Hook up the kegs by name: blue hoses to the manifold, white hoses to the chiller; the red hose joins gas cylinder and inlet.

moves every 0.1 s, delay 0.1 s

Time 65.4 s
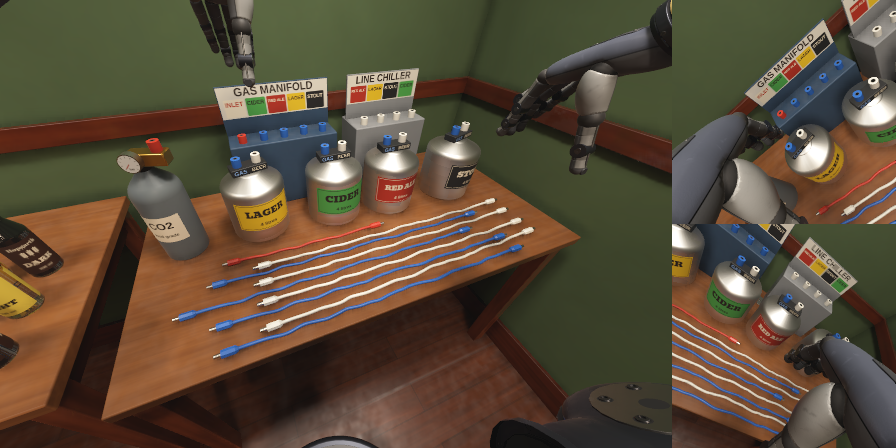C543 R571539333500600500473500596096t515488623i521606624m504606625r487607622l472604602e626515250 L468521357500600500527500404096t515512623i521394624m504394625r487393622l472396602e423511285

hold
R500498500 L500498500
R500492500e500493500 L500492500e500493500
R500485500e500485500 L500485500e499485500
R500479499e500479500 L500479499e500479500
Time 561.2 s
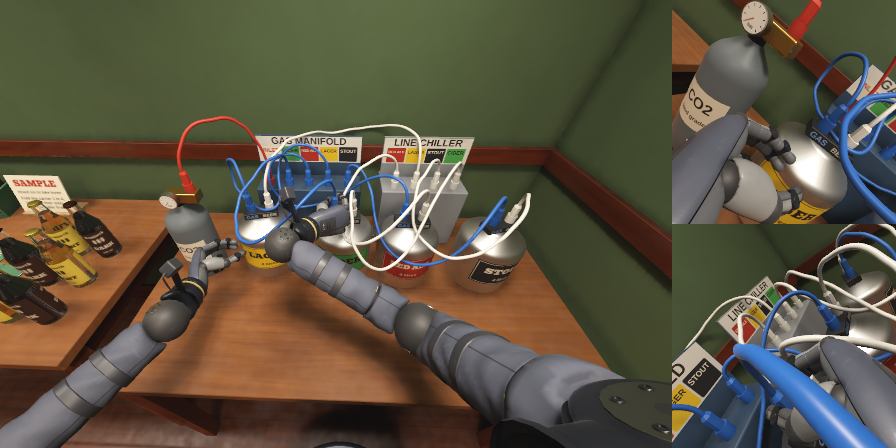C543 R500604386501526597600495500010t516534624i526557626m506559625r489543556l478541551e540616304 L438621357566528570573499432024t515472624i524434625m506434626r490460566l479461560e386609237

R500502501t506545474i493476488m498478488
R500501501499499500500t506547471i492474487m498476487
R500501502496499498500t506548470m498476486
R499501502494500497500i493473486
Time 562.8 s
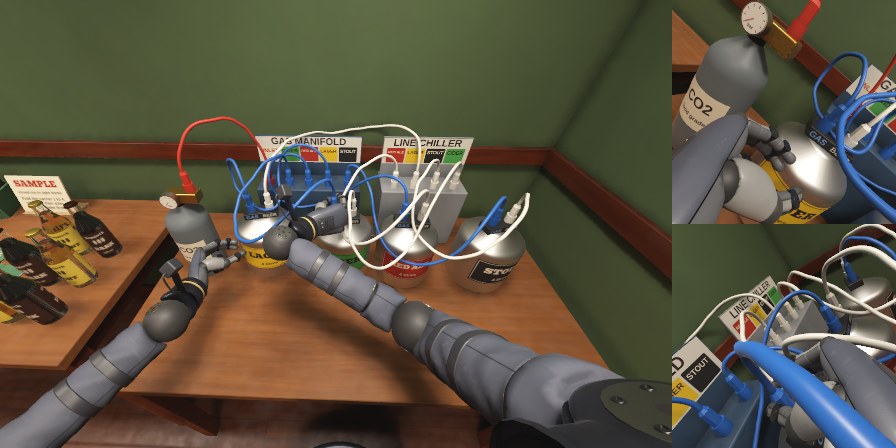C542 R499605387502529596600491500009t517535624i526558626m507560625r489543556l478541551e539616305 L437621358566528570573499432024t515472624i524434625m506434626r490460566l479461560e386610238

R497517503e501501500
R497518503
R497519503
R497520503
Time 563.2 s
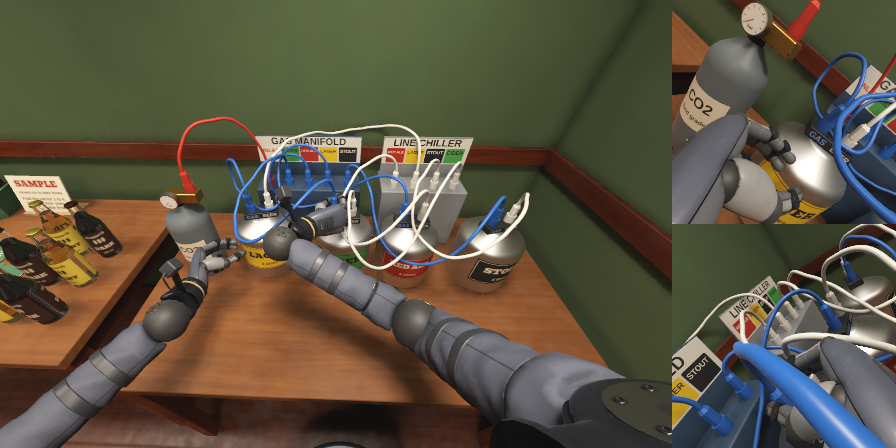C542 R499605388502528596600491500009t518537623i526559626m507561626r489543556l478541551e539615306 L437621358566528570573499432024t515472624i524434625m506434626r490460566l479461560e386610238

R497520503
hold
hold
hold
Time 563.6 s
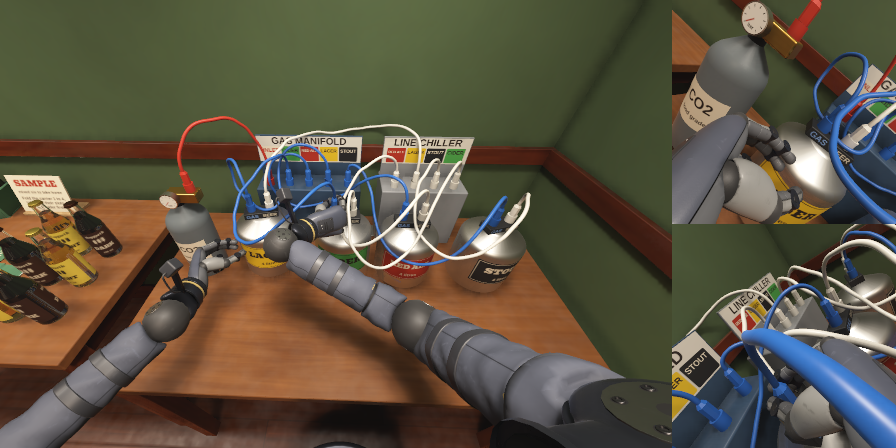C543 R499608388502530595600491501000t521543621i525556625m507558625r489543556l478541551e539615305 L437621357566528570573499432024t515472624i524434625m506434626r490460566l479461560e386609237

Rt502537475i493474487
hold
hold
R499509495
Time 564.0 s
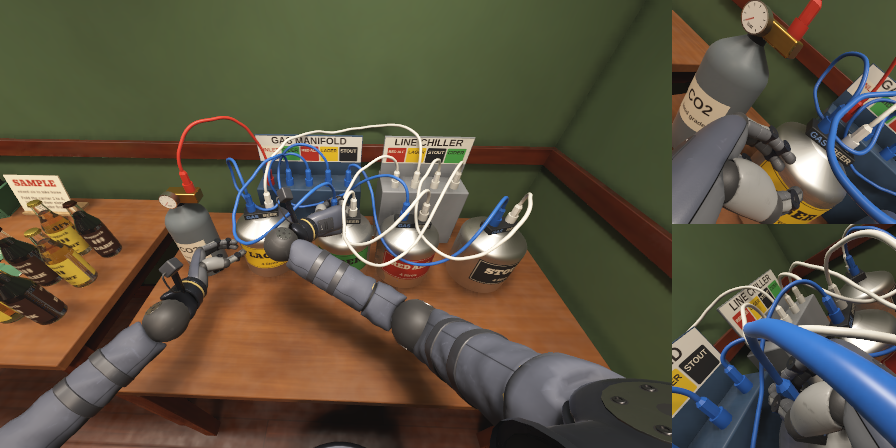C543 R499608389502530595600491501000t521545621i524555625m507554624r489543556l478541551e539615305 L437621357566528570573499432024t515472624i524434625m506434626r490460566l479461560e386609237

hold
hold
hold
hold
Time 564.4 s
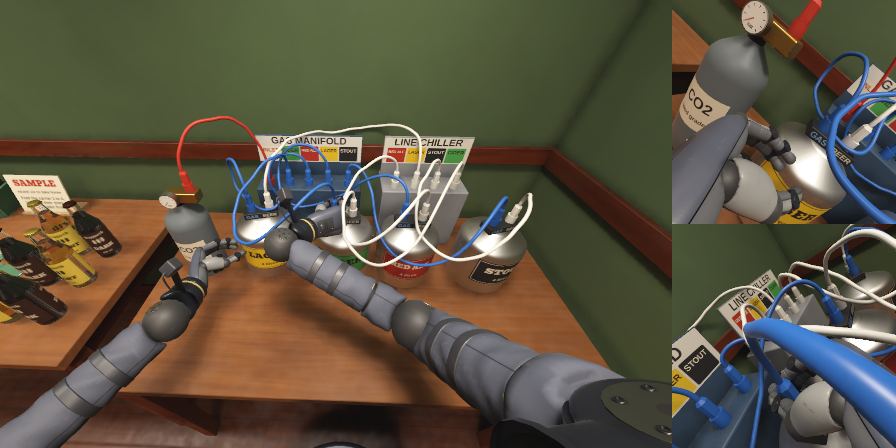C543 R499608388502530595600491501000t521545621i524555625m507554624r489543556l478541551e539615304 L437621357566528570573499432024t515472624i524434625m506434626r490460566l479461560e386609237

hold
R500505498t502534477i494476488m498481488
R501501499t499519490i496487494m499491494r500499502l500500501
R500499499t496495501i499503499m500505500r501498507l501498506
R500499499t496483504i501511501m500513502r500499506l501498507
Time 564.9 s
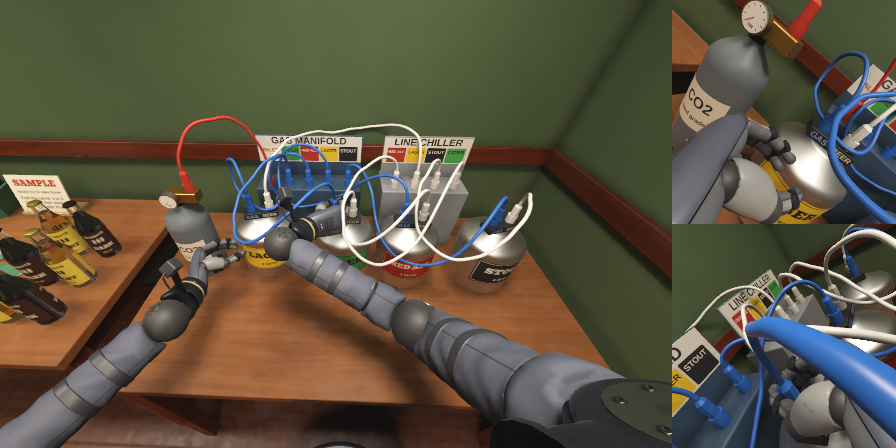C543 R499608388502531595600491501000t520546620i524555625m506553623r489543556l478541551e539615305 L438621357566528570573499432024t515472624i524434625m506434626r490460566l479461560e386609237

R501498498t495480504i501512501m500514502r500499503
R501497498t497485503m500510502r500500502l500500503
R500498500t499495501i500502500m500503501r500500502
Rt500501500r500500502
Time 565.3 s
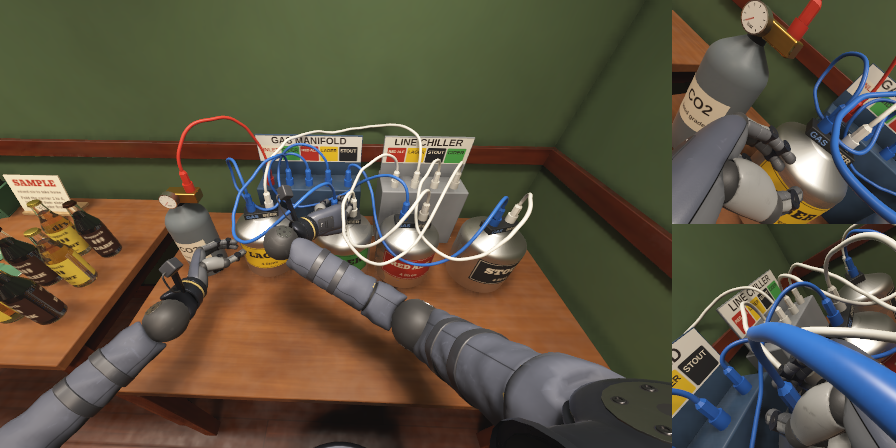C543 R499607388502531595600492501022t515529624i524565625m507565625r490541562l479539558e539615305 L438621357566528570573499432024t515472624i524434625m506434626r490460566l479461560e386609237

Rm500499500r500500502
Rt500501500
hold
R501500498501500500500r500500501
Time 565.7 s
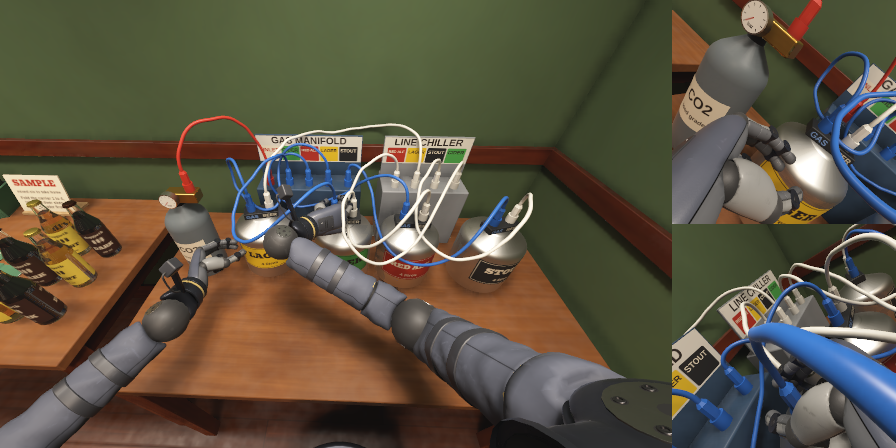C543 R499607388502531595600492501023t515528625i524566625m507566626r490541565l479539559e539615305 L438621357566528570573499432024t515472624i524434625m506434626r490460566l479461560e386609237

R501499495503500501500
R502499493506500502500
R503498492507500503500
R503498492506500503500
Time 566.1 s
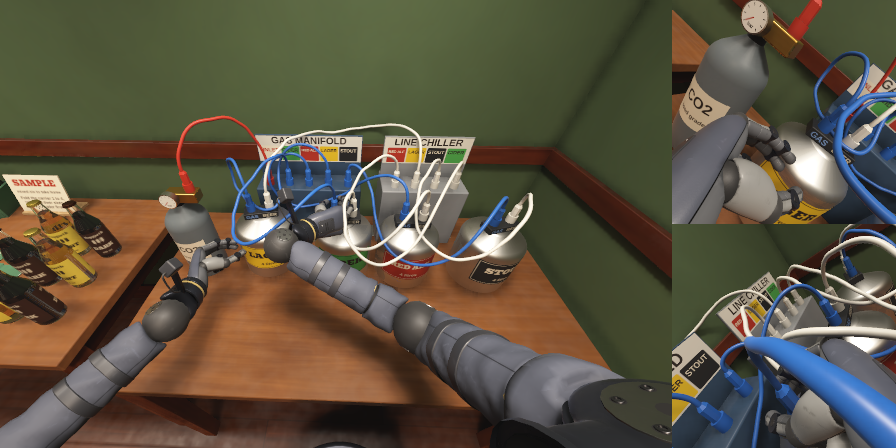C543 R499606387501528596600493501023t515528625i524566625m507566626r490541566l479539559e540616303 L438621357566528570573499432024t515472624i524434625m506434626r490460566l479461560e386609237

R502499493505500502500
R501499496504500501500
hold
hold
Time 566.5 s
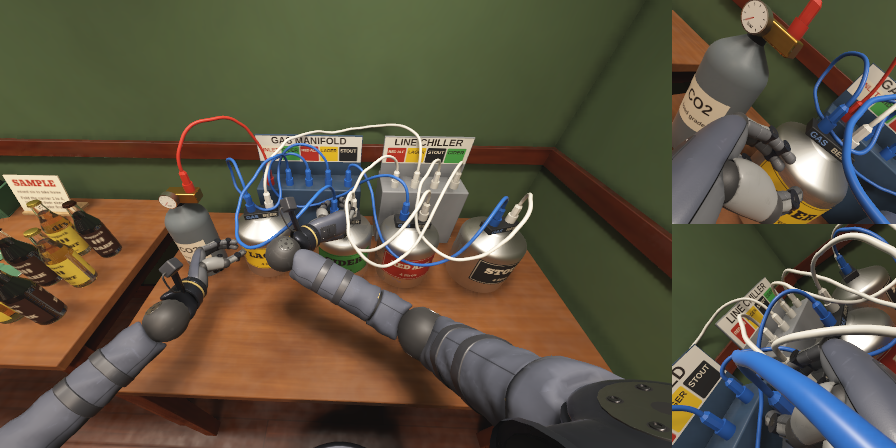C543 R500605384500519598600496500024t515528625i524566625m507566626r490541566l479539559e542618302 L438621357566528570573499432024t515472624i524434625m506434626r490460566l479461560e386609237

Rt500503500i500499500m500498500
Rt500506500i500495500m500494500
Rt500506500
Rt500501500i500495500m500494500
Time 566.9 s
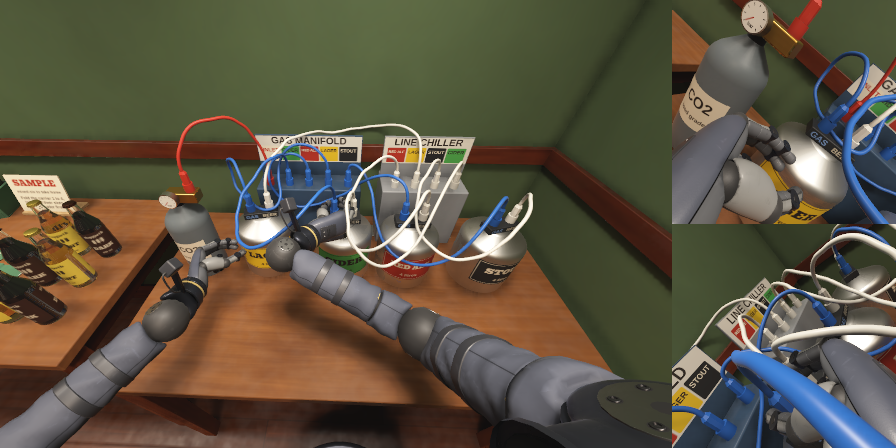C543 R500605384500519598600496500017t515530625i524563625m507562626r490541566l479539559e542618302 L438621357566528570573499432024t515472624i524434625m506434626r490460566l479461560e386609237

Ri500495500
R501500500t500504499i500499500m500498499
Rt502518494i499494497m499492496r500500498l500500499
Rt503531488i498488495m499487493r500500497l500500497
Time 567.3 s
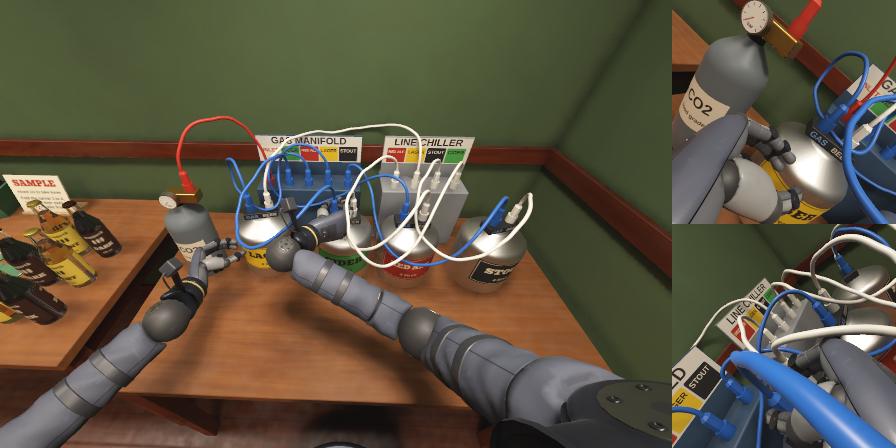C543 R500605384500519598600496500015t515530625i524560626m507560626r490541566l479539559e542618302 L437621357566528570573499432024t515472624i524434625m506434626r490460566l479461560e386609237

Rt504537484i497484494m499483492r500500497l501500497
R501500499i497485494r500500497
Rr500500497l501501498
Ri497484494r500500497l500501498
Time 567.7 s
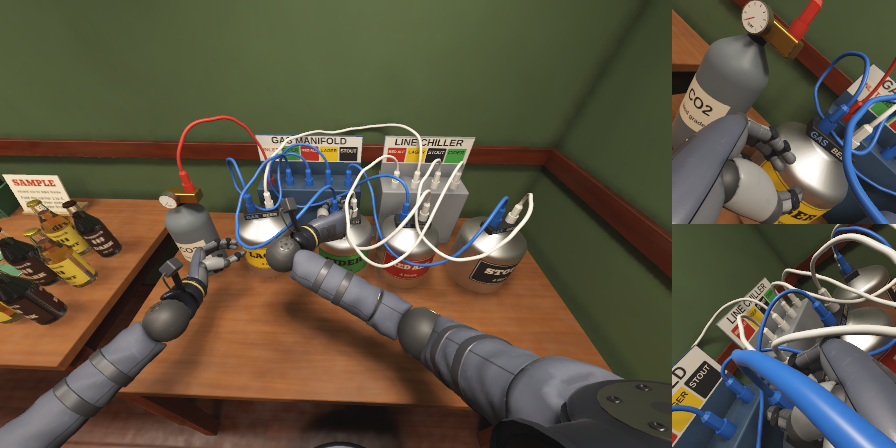C543 R500605384500519598600496500011t515533625i524559625m508559626r490540562l479539556e542618302 L438621357566528570573499432024t515472624i524434625m506434626r490460566l479461560e386609237

Rt504536483m497483491r500500497l500500498
Rr500501497l500500498
hold
Rm497482491r500501498l500501498
R501500500
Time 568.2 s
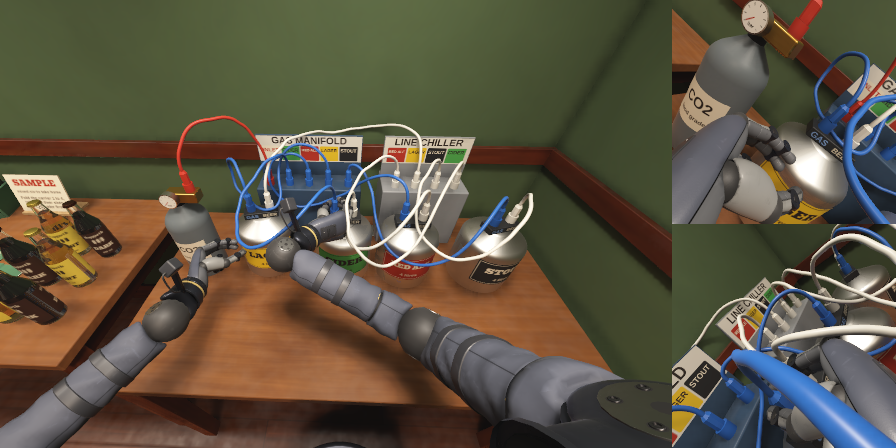C543 R500605384500519598600496500011t515533625i524559625m508559626r490541558l479540553e542618302 L438621357566528570573499432024t515472624i524434625m506434626r490460566l479461560e386609237

hold
R500499500r499501499l500501499
R500497500
hold
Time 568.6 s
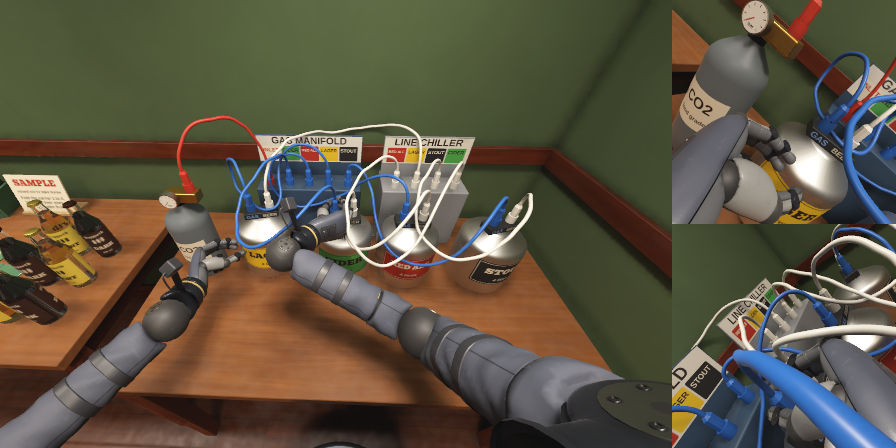C543 R500605384500519598600496500011t514533625i524558625m504559626r490542557l478541552e542618302 L438621357566528570573499432024t515472624i524434625m506434626r490460566l479461560e386609237

hold
R501500500r500501499
R501502501t505530487i497488495m501485492r500500501l500499501
Rt504514495i498497498m501494496r501498503l500500503
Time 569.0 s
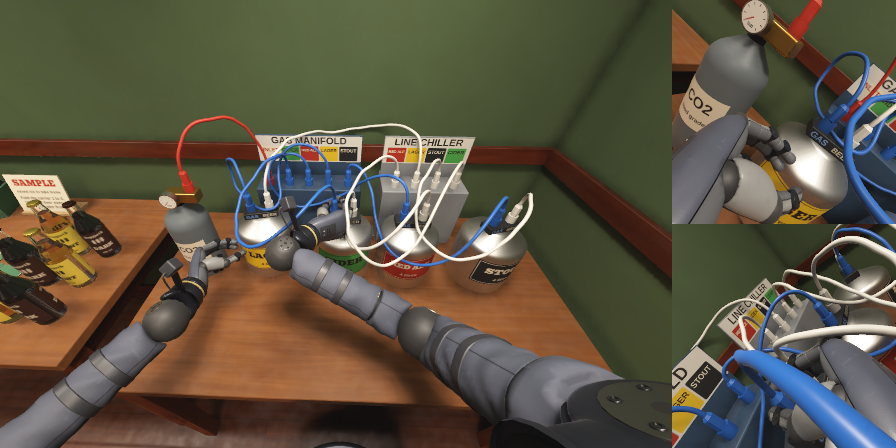C543 R500605384500519598600496500011t513533624i524558625m504560626r490543556l478542551e542618302 L438621357566528570573499432024t515472624i524434625m506434626r490460566l479461560e386609237

Rt502499499i500505500m501504499r500498506l501498507
Rt502495500i500507500m501506500l501499504
R500501500t501494500i500507500m501506500
Rt501495500i500504500m502504500r500500502l500500502
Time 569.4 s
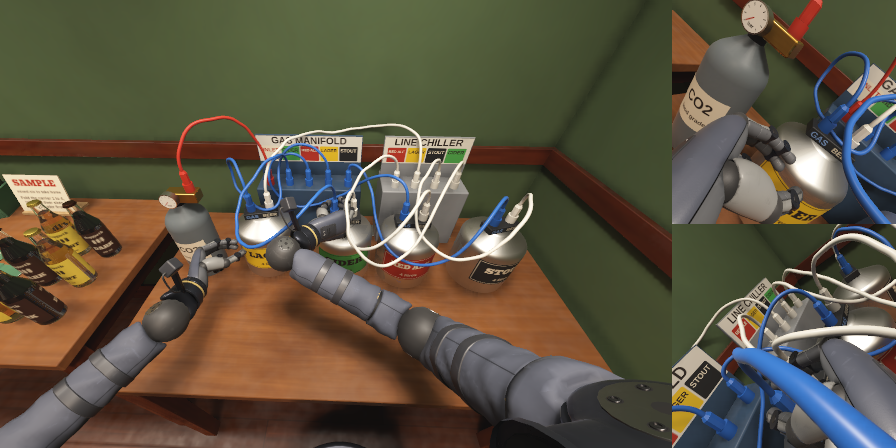C543 R500605384500519598600496500017t515531624i524563625m505563625r490540562l478540557e542618302 L438621357566528570573499432024t515472624i524434625m506434626r490460566l479461560e386609237

R500500498t500498500i500501500m501501500r500500502
R501499493r500500502 L499499498
R502499486500499500500t500501500r500500502e503508491 L498499496
R504496477500495500500r500500502l500499501e511515483 L497498492
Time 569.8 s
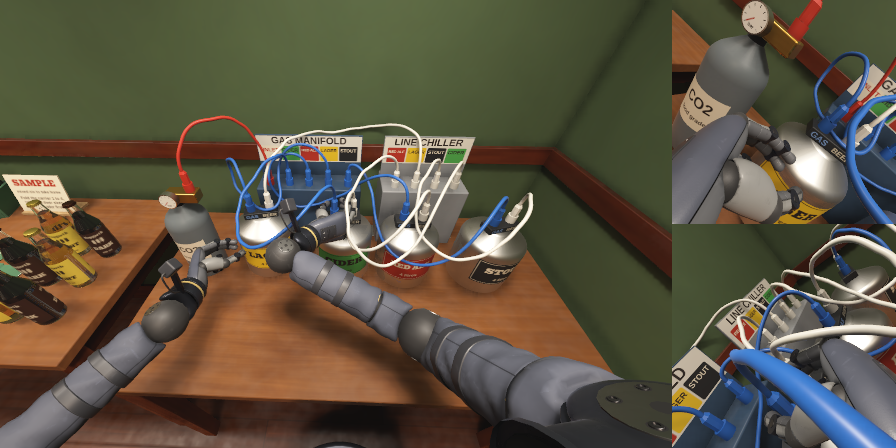C543 R500605382500519598600496501025t515527624i524566625m506566625r490540564l478540558e542618301 L437621357566528570573499432024t515472624i524434625m506434626r490460566l479461560e386609236

R506491470500490500500 L496496489
R508486467501487500500l501499501 L496495488
R508484467500486500500 L496496488
R508483468500486500500 L496496488
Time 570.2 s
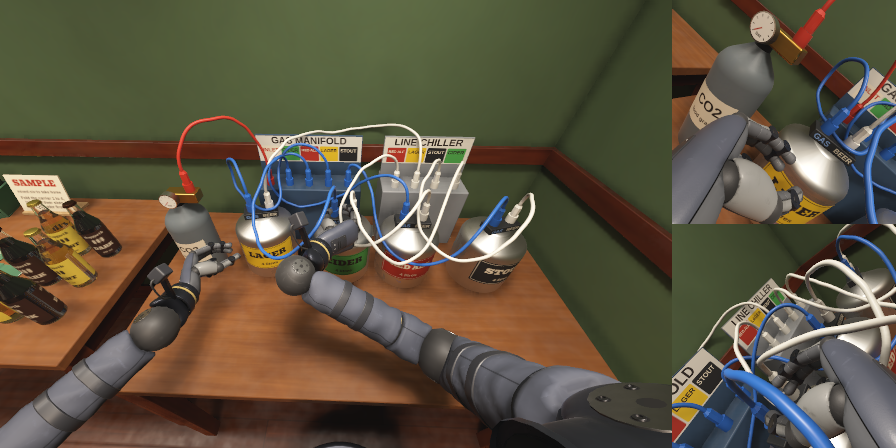C543 R502601369485519597599496516024t515527624i524566625m506566625r490540566l479539560e551624295 L435620352566528570573499432024t515472624i524434625m506434626r490460566l479461560e384608233

R508482469500486500500e523511479 L494496488
R508481469500485500500e518514470 L494497488
R509481469501486500500e519511474 L495496488
R509484473501488500500e521504486 L496496489
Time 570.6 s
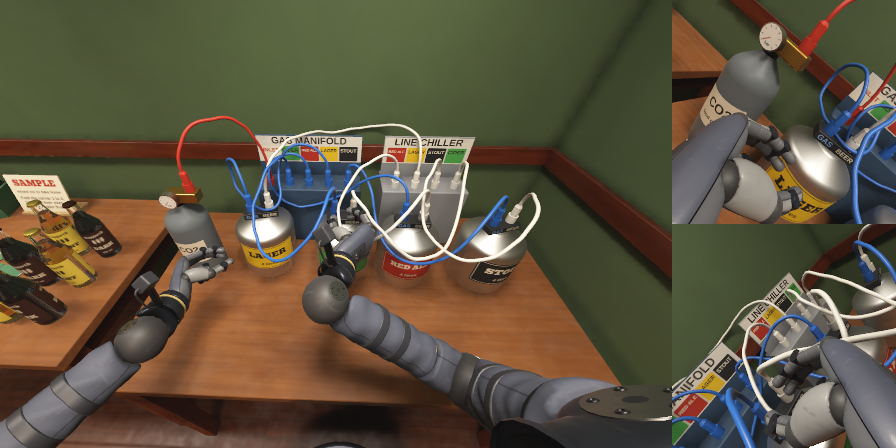C543 R505593355463520591592497538024t515527624i524566625m506566625r490540566l479539560e561629285 L433618347566528570573499432024t515472624i524434625m506434626r490460566l479461560e381606228

R507488479501490500500e519500493 L496497492
R504492486500493500500e513499496 L497499495
R502495492500496500500 L499500497
L500500498
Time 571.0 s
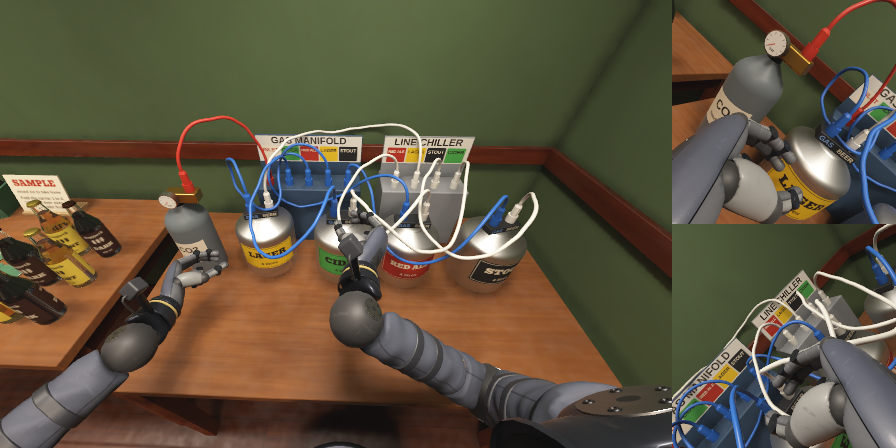C543 R507588347452519585587496550024t515527624i524566625m506566625r490540566l479539560e569630281 L431617344566528570573499432024t515472624i524434625m506434626r490460566l479461560e379604224

hold
hold
R500500500
hold
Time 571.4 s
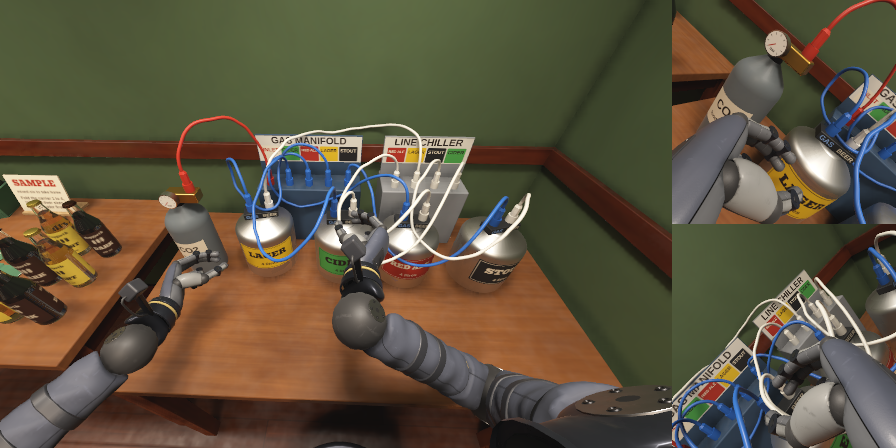C543 R507588346451519585586496550024t515527624i524566625m506566625r490540566l479539560e570630281 L432617343566528570573499432024t515472624i524434625m506434626r490460566l479461560e379604223

hold
hold
hold
hold
